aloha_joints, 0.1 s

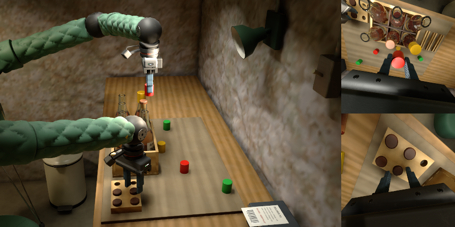R joints -45 113 36 114 100 -73 -3, 669 -472 60, -1 0 -100, -66 75 0, 41. L joints 108 6 -88 79 -73 97 -109, 761 -212 299, 0 0 -100, 6 100 0, 32. Torso joints 521. Camera 582 -1369 756, 20 88 -43, 98 -21 3
[1.889, 0.103, -1.532, 1.381, -1.280, 1.691, -1.902, 0.30, -0.793, 1.977, 0.635, 1.985, 1.750, -1.281, -0.058, 0.38, 0.521]

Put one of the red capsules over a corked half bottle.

[1.904, 0.076, -1.531, 1.390, -1.259, 1.683, -1.864, 0.28, -0.810, 1.980, 0.629, 1.985, 1.737, -1.259, -0.053, 0.38, 0.522]
